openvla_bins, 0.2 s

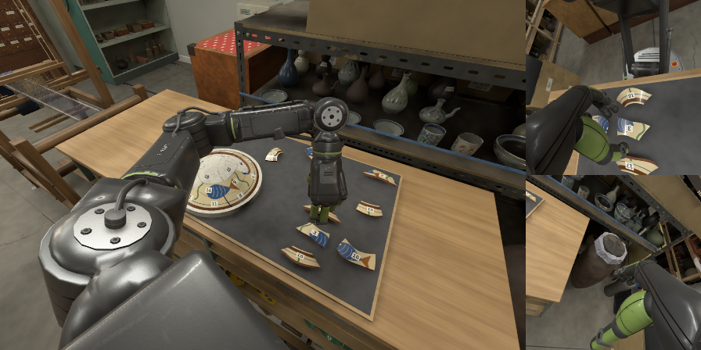R 470 241 85, 0 70 72, 71 -50 49, 96, tips 15 -12 123, 21 106 124, 4 106 125, -13 107 122, -28 104 102. L 123 74 553, 2 54 84, -2 -84 54, 50, tips 15 -14 124, 24 -79 125, 6 -79 125, -10 -40 66, -22 -39 60. Base. Head 46 46. Camera 592, 0 -70 -72

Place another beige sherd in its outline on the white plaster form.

128 128 128 128 128 128 255 128 128 128 128 128 128 128 128 128 128 128 128 128 128 128 161 148 119 118 153 156 132 128 128 128 128 128 128 128 128 128 128 128 128 128 128 128 128 128 128 128 128
